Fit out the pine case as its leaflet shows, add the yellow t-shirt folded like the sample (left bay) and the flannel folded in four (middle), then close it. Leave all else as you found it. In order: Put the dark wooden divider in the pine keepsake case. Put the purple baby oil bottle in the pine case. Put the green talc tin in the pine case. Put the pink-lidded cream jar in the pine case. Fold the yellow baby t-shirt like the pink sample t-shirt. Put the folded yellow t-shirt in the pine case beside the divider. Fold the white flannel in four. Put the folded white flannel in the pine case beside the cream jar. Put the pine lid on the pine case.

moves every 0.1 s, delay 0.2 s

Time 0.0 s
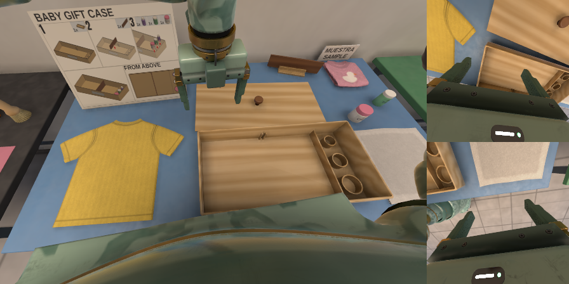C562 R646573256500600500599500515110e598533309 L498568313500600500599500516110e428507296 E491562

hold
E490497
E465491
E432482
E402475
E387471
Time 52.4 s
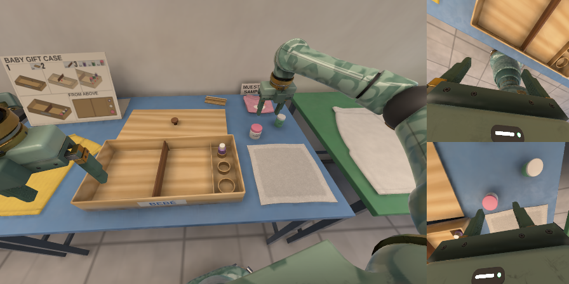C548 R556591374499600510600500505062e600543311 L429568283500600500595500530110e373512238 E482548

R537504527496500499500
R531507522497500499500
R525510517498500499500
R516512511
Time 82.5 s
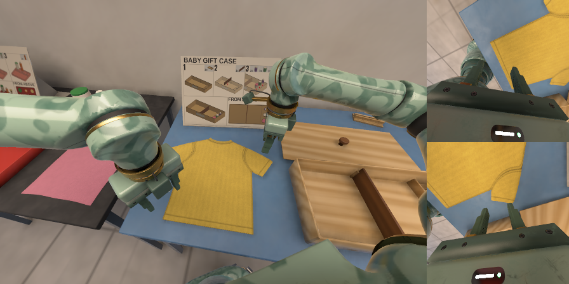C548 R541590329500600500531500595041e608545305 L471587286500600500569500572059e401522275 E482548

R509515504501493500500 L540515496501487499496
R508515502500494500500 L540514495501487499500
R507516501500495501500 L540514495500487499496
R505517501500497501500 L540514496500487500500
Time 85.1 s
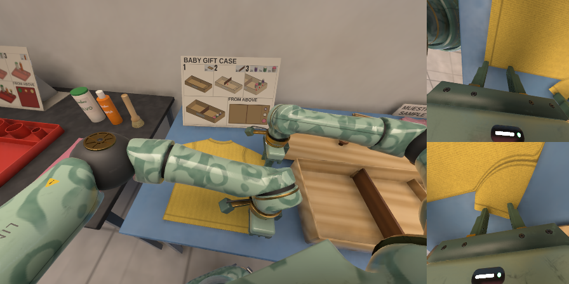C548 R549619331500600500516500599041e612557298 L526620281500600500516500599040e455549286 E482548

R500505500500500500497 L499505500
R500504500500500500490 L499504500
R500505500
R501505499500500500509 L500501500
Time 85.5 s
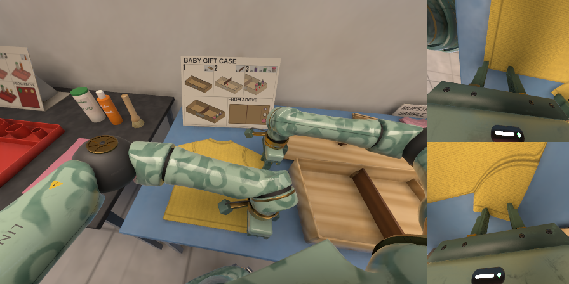C548 R548621332500600500516500599031e612558298 L525622281500600500516500599040e455551286 E482548

hold
hold
hold
hold
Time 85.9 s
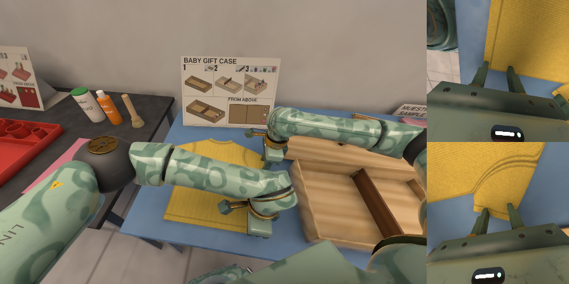C548 R549621332500600501516499599040e612558298 L525622281500600500516500599040e455551286 E482548

hold
R500503499
R500502499499500500495 L499502500500500500495
L500502501
R500502500500500500490 L500501503500500500494
L500501504
R501502500500500500495 L500502503501500500495
L500502503
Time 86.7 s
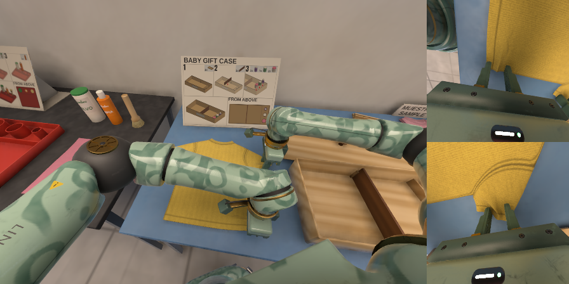C548 R548621332500600500516500599029e612558298 L525622282500600499516501599029e455551286 E482548

R501502499500500499495 L500501504500500500494
L501502504
R500502500500500500494 L501502504500500500495
L500501503
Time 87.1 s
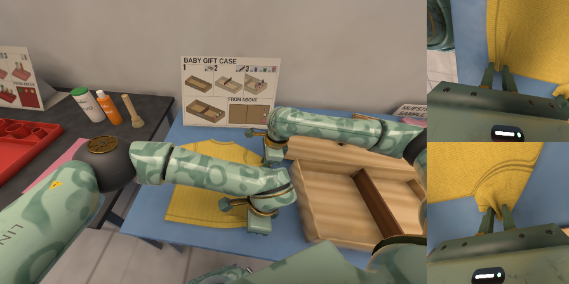C548 R549621332500600500516500599019e612558298 L525622283500600500516500599018e455551286 E482548

R501502500500500500494 L500502503501500500493
R501502500500500500494 L501502505501500500493
L501501505
hold
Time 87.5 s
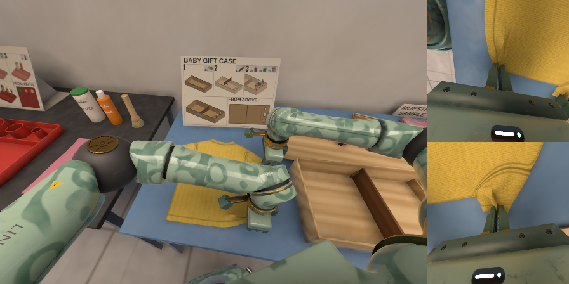C548 R548621332500600501516499599005e612558298 L526622284500600500515500599005e456551286 E482548

L500502502
hold
hold
R500497500499500498500 L500500501500500497500
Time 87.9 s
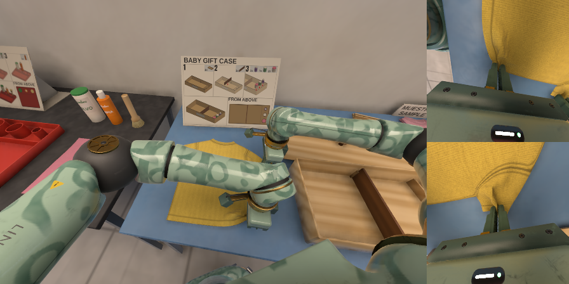C548 R549621332500600501516499599005e612558298 L526622286500600500515500599005e456551286 E482548

R499492500499500495500 L499497501499500495500
R497488501499500494495 L498495501499500493500
R494485501499499494500 L498494499499500492500
R491483501499500493500 L497493499499500492500
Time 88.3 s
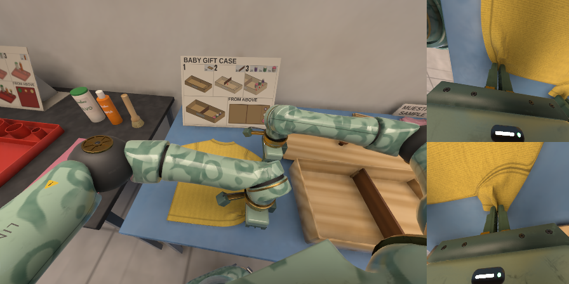C548 R548619331504600499516500599005e610558299 L525621286505600499515500599005e453551286 E482548

R488483501499500492500 L496492500499500492500
R484484501499500491500 L494492501499500491500
R481484502499500491500 L493492501498500490500
R477485503499500491500 L491493500498500489500
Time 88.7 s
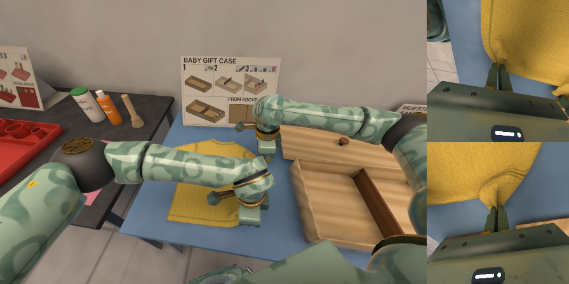C548 R544612332515599498516500599004e604556306 L524618286517599498515500599005e445553286 E482548

R474487503498500490500 L490493500498500489500
R471489503498500490500 L488494501498500489500
R469492503499499490500 L488495501499500489500
R468496503499499490500 L488497501499500489500
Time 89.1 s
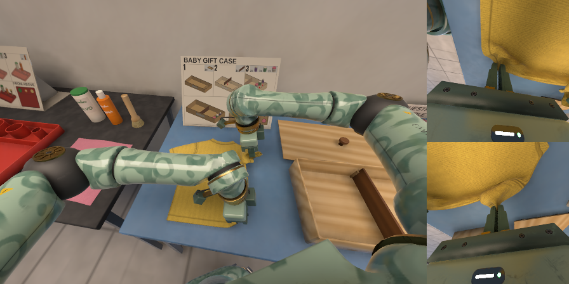C548 R533606334529596495516500599004e589551316 L520615286533594495515500599005e432557285 E482548

R469499503499500491500 L489498501498500489500
R470503503499500491500 L489500500498501489500e474519484
R472506503499500491500 L490501501498501489500
R476509503499500492500 L491502500498500490500
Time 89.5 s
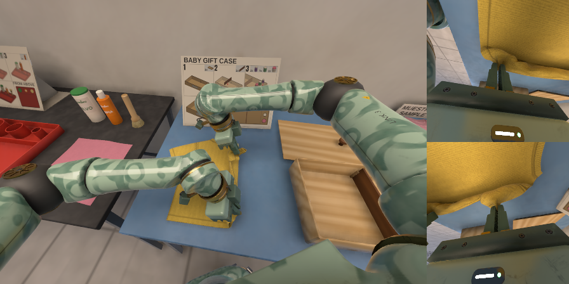C548 R519605335543590493516500599004e567545324 L515614287548587493515500599005e419563280 E482548

R479511502499500492500 L492503501499500490500
R484512501500499492500 L494504500499500490500
R487513501500499493500 L495505500498500491500
R491514501499500493500 L497505500498500492500
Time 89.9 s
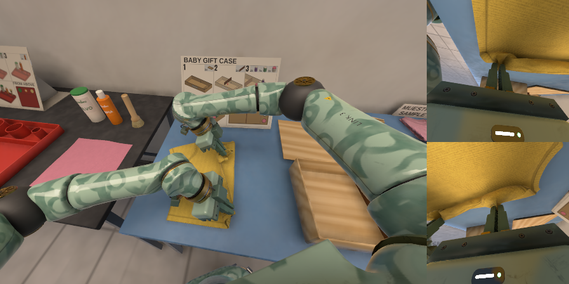C548 R509609337555583491516500599004e548545324 L511615287562578490516500599005e409571273 E482548

R494513500499500494500 L498505500499500493500
R496512500500500495500 L499505500499500493500
R498510500500500495500 L500504499499500494500
R499506500
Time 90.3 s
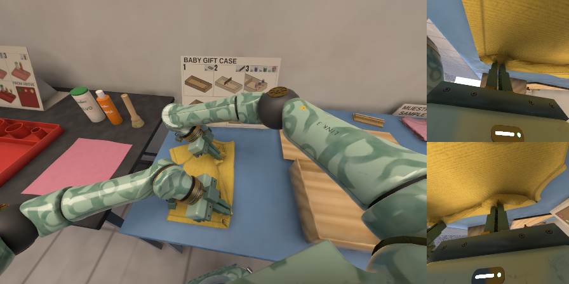C548 R505615337563577490516500599004e536549321 L510618287571570489516500599005e404576266 E482548

L500501500
hold
hold
hold
